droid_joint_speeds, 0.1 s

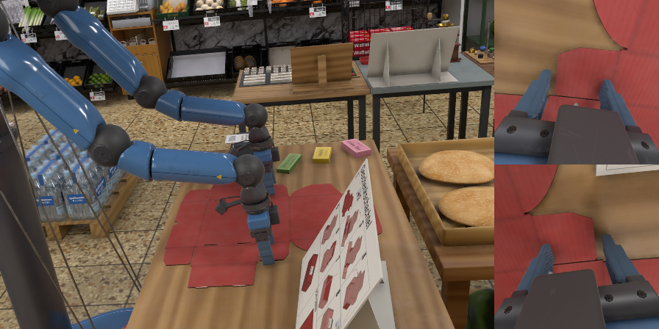R joints 1 32 50 4 -75 -3, 639 -217 816, 12 6 -99, 1 -100 -6, 70. L joints -7 33 49 2 -74 6, 638 135 816, 13 -6 -99, -1 -100 6, 70. Torso joints 743. Base. Camera 722 -1316 1538, -9 91 -41, 99 6 -10

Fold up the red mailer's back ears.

[0.00, -0.03, 0.05, 0.02, 0.01, 0.07, 0.26, -0.02, 0.01, -0.01, 0.00, 0.01, 0.02, 0.26, 0.000, 0.000, 0.000, 0.00]
